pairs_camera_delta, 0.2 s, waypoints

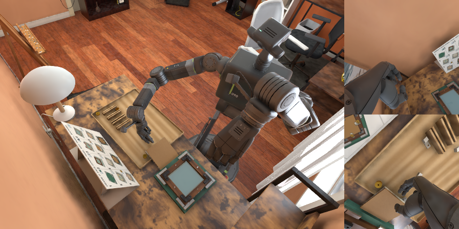R -127 153 1205, 62 74 27, -48 8 88, 30, tips 15 25 124, 23 69 125, 7 70 125, -10 40 66, -21 39 59. L 129 106 587, -8 59 80, 75 -50 44, 6, tips 17 -32 106, 18 -62 108, 6 -43 74, -10 -41 66, -22 -39 59. Base. Camera 1145, 8 -59 -81

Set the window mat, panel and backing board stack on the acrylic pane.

R: position x=+3 y=+11 z=+9 rotation rx=-0.2 ry=+0.2 rz=-0.1 grip=+1 thumb thumb_x=+0 thumb_y=+0 thumb_z=+0 index index_x=+0 index_y=+0 index_z=+0 ring ring_x=+0 ring_y=+0 ring_z=+0 little little_x=+0 little_y=+0 little_z=-1 | L: position x=+0 y=+0 z=+0 grip=-1 thumb thumb_x=+0 thumb_y=+0 thumb_z=+1 index index_x=+0 index_y=+0 index_z=+0 middle middle_x=+0 middle_y=+0 middle_z=+0 ring ring_x=+0 ring_y=+0 ring_z=+0 little little_x=+0 little_y=+0 little_z=+0 | base forward=+0 left=+0 turn_left=+0.0
